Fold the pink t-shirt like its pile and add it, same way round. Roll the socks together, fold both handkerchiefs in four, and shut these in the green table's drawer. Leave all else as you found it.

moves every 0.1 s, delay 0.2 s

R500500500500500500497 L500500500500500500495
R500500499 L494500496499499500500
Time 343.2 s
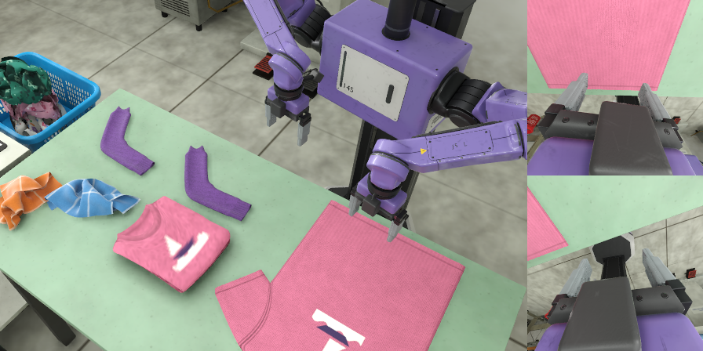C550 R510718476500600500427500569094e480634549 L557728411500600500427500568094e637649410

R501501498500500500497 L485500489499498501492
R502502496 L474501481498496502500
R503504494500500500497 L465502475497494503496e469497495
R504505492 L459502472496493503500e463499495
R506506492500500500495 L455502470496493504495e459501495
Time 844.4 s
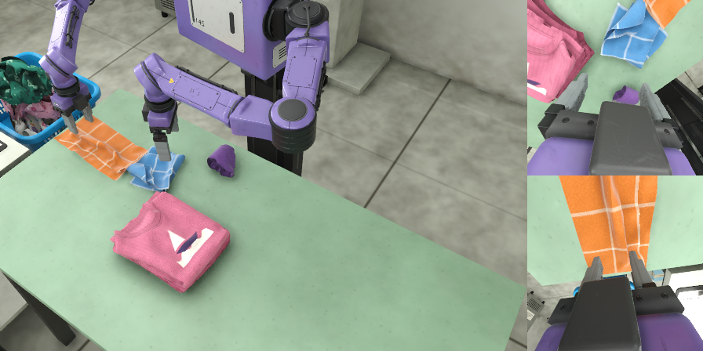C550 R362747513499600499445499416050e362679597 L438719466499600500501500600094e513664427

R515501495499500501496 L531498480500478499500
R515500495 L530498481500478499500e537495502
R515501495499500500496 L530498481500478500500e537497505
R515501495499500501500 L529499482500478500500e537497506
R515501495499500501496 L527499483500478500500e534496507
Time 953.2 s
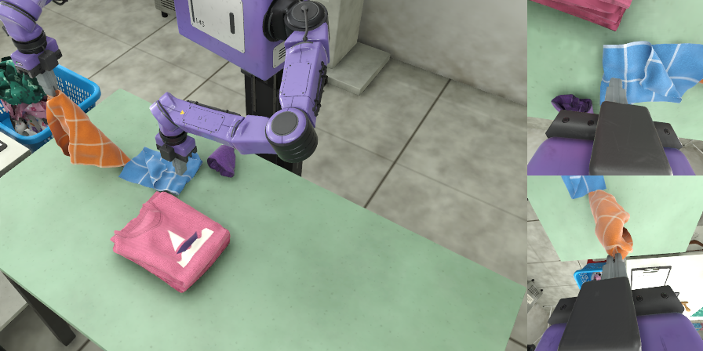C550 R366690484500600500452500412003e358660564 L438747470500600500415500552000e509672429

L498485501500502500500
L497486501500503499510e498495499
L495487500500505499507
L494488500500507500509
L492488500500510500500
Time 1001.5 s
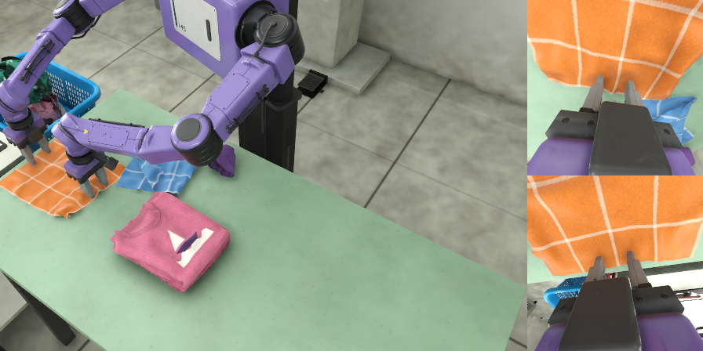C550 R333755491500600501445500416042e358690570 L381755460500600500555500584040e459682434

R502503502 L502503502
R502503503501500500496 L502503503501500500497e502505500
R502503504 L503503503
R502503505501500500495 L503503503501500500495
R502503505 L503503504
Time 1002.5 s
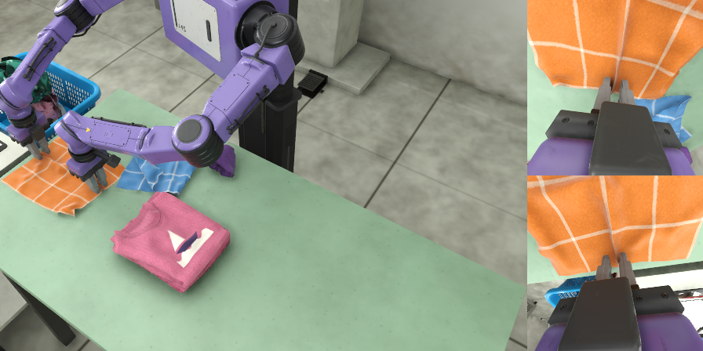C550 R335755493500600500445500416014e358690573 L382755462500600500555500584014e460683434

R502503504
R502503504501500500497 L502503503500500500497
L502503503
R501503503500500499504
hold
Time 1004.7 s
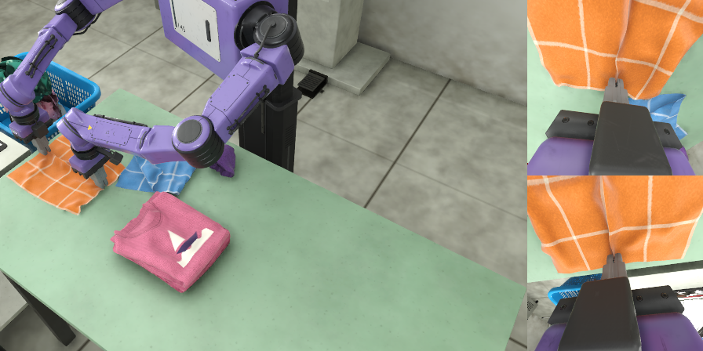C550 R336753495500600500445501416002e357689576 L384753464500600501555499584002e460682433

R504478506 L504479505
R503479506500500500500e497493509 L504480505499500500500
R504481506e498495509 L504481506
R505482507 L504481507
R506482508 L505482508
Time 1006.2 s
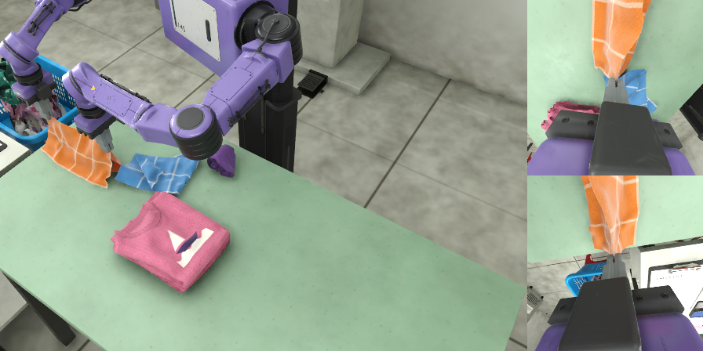C550 R344729507500600500445500416002e354678591 L392729476500600499554500584002e461669428

R508489512 L508490513e499497500
R508491513 L508491513
R510492514 L509492514
R510492515 L510492515
R510493515 L510493515
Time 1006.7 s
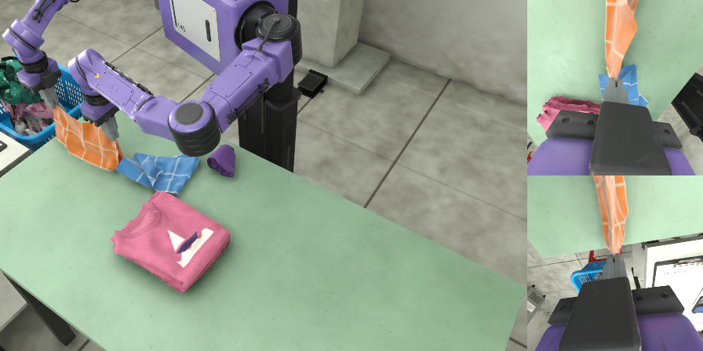C550 R348724513500600500445500416002e355675597 L396724482500600499554500584002e460666428

R510494514 L509493515
R508495513 L508495513
R506496510 L507496510e499501501
R504498506e503500507 L505498506e499502499
hold
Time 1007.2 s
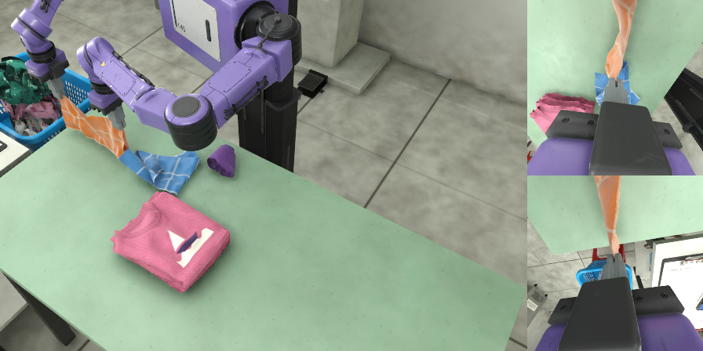C550 R352722519500600500445500416002e356671603 L400722488500600499554500584002e459664428

hold
hold
hold
hold
hold
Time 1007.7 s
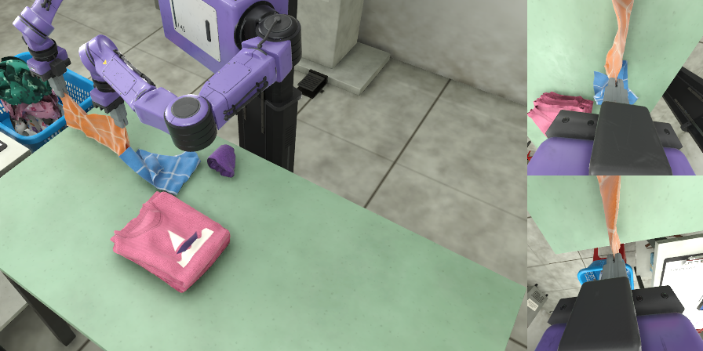C550 R352721520500600500445500416002e356672603 L400722489500600500554500584002e459664428

hold
hold
hold
hold
hold
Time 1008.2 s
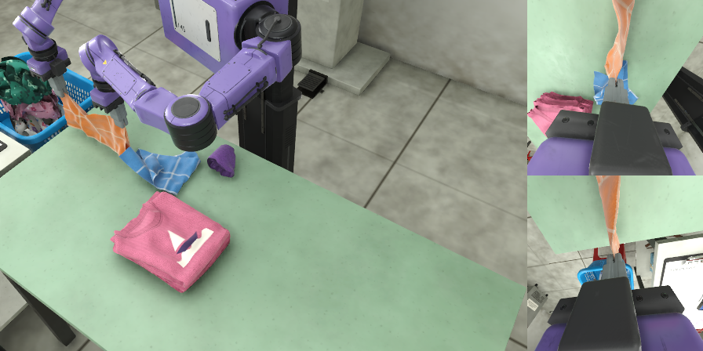C550 R352721520500600500445500416002e356672603 L400722489500600500554500584002e459664428

hold
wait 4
R503499505 L503500505
R507499511 L507499510
R510499516 L511499515
R511499518 L512498517
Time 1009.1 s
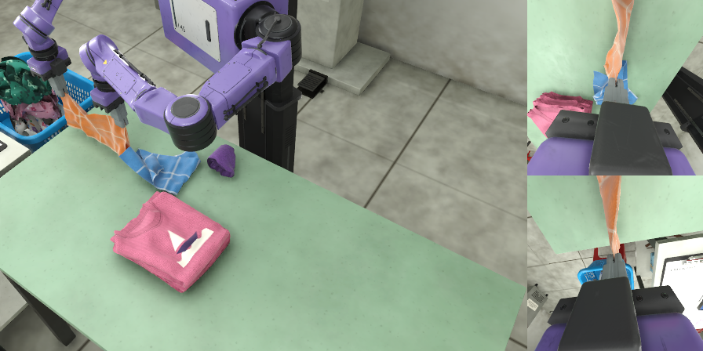C550 R353721521500600500445500416002e357671605 L401722490500600500554500584002e458664429

R511499519 L512499518e496500503
R510499518 L512499517
R509500515 L511500515501500500500
R507500512 L509499511
R505500508 L505500507
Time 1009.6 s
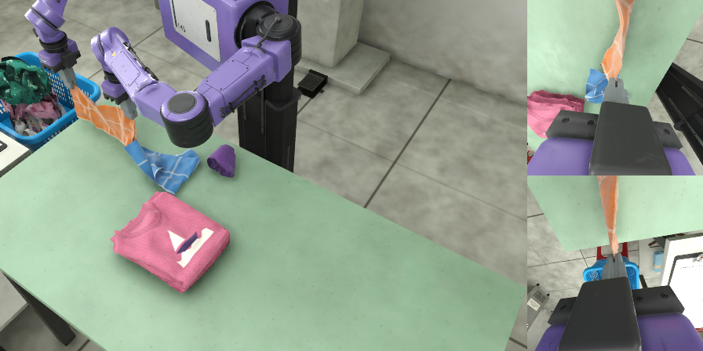C550 R358721529500600500445500416002e360667613 L406721498500600500554500584002e457663430

R502501504 L502501503
R500504499501500499500 L500504500501500499500
R498506497502500498500 L499507498502500499500
R497508495503500498500 L498509496503500498500
R497509495503500499500 L497510495503500498500
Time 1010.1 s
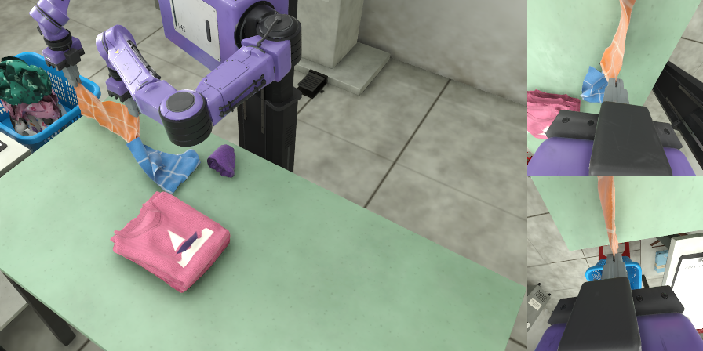C550 R359722531501600501445502416002e360666614 L408722499501600501554499584002e456663430

R497510494503500499500 L496509494503500498500
R497509495503500499500 L496509494503500498500e505512498
R496509494503500498500 L496509493503500498500
R496509493503500498500 L496509492503500498500
R495509492503500498500e497513487 L495509492503500498500
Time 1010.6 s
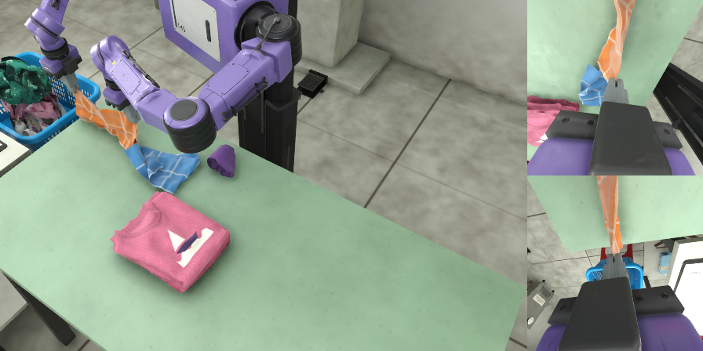C550 R357726529504600506446507416002e358670609 L406727497504600506554493584002e458668429

R495509491503500498500e497513486 L495509492504500498500
R495509492503500498500e497511485 L495509492504500498500
R495510491504500498500 L495510491504500498500
R495510491504500498500 L495510491504500498500
R494510491504500498500 L494511491504500498500
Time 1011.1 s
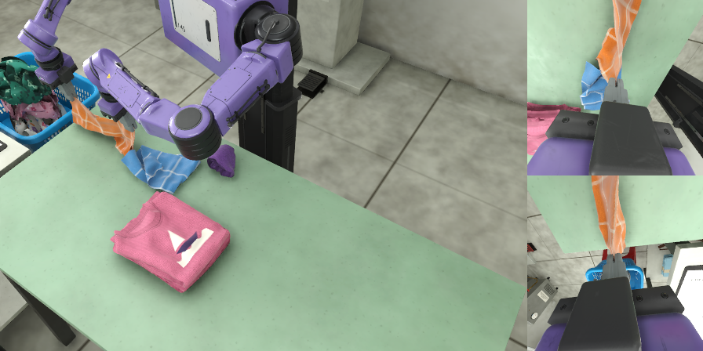C550 R355731525507599511446513417002e356675602 L404731493508599511554486583002e461672429

R494510491504500498500 L494510491504500498500
R494511491504500497500 L494511491504500498500
R494511490504500497500 L494511490504500498500e503512502
R494511490504500497500 L494511490504500497500
R494511490504500498500 L494511490504500497500
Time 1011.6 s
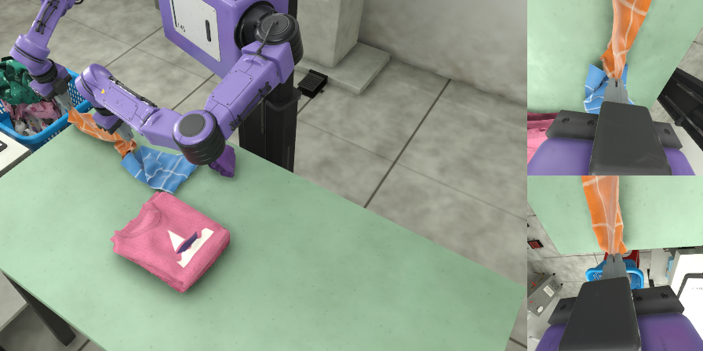C550 R352736521512598518447521418002e355678594 L401736489511598518554479582002e462675429

R493510490504500498500 L494511490504500497500
R493510490504500498500 L493511490504500497500
R493511490504500497500 L493511490505500497500
R494511490504500497500 L493510490505500498500
R494511490505500497500 L494511490505500497500
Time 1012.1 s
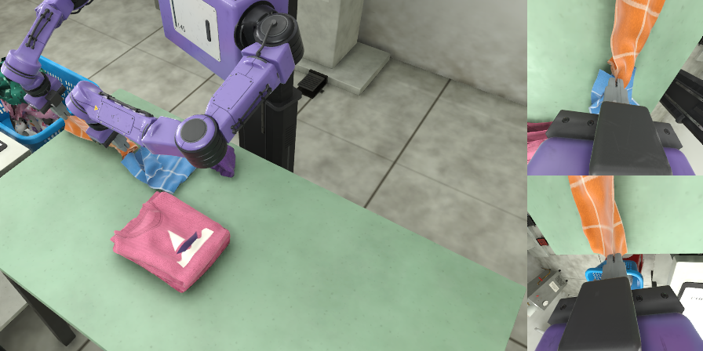C550 R349740516516596524448529420002e354680585 L398741484516596524553471580002e462679430

R494510490505500497500 L494510490504500497500
R494510490505500497500e502507477 L494510490504500497500
R494510490505500497500e503507477 L494510490505499497500
R494510490505500497500e504507477 L494510490505499497500
R494510490505500498500 L494510490505500497500
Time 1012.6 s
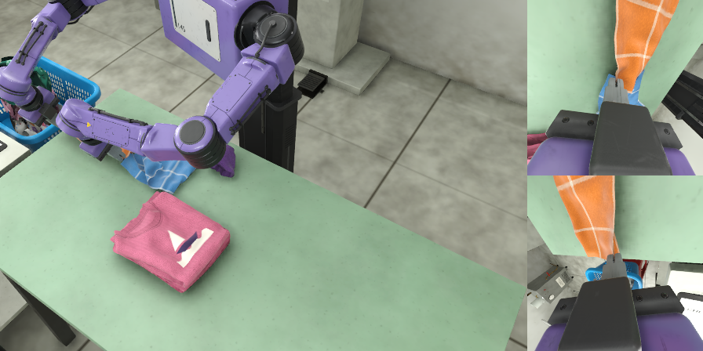C550 R346745512521593532450538422002e355683575 L395745480521593531551463578002e461682432

R494510491504500498500 L494510490505500497500
R494509491504500498500 L494509491505500497500
R494507491504500497500 L494508492504500498500
R495507491504500497500 L495507492504500498500e494507509
R496506492504500498500 L495507492504500498500
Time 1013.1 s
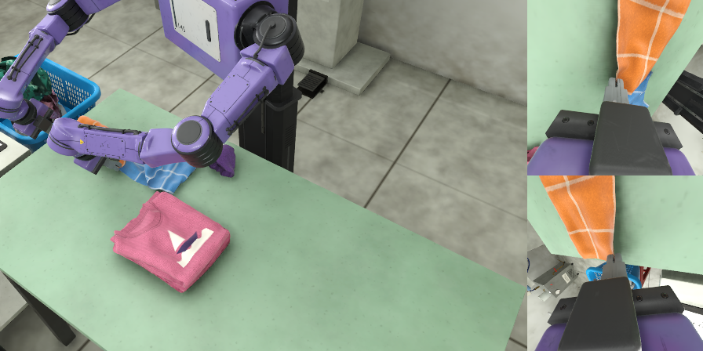C550 R343750507525589538451546425002e356685564 L392750476525589538549454574002e459684435

R495506492504500498500 L495506492504500497500
R495505493503500498500 L496505492503500498500
R496504494503500498500 L496504494503500498500
R497503495 L497503495
L498502497
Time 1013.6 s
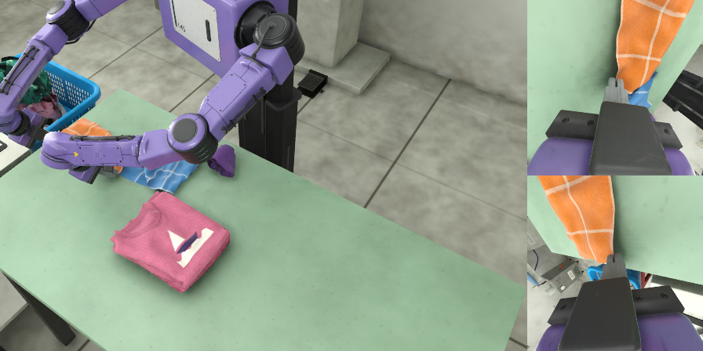C550 R341752504529586543453552428002e359685554 L390752472528586543547448572002e456686439

R500501499501500500500
R500500500
hold
hold
hold
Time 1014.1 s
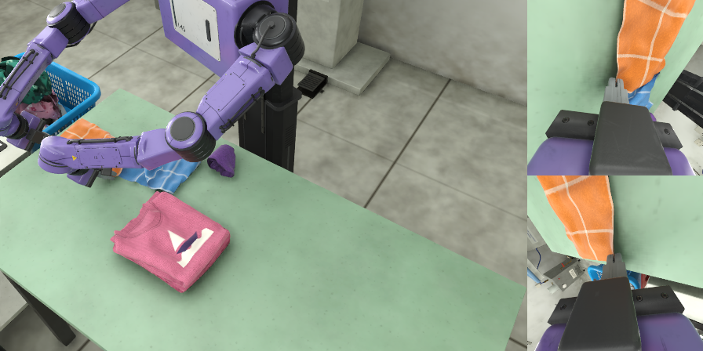C550 R341753503529585544453553429002e360685552 L389753471529585544547448571002e455686440

R500500500500500500510 L500500500501500500510
R500500500500500500505 L500500500501500500505
R500499500500500500497 L500499500
L500499500500500499506
hold
hold
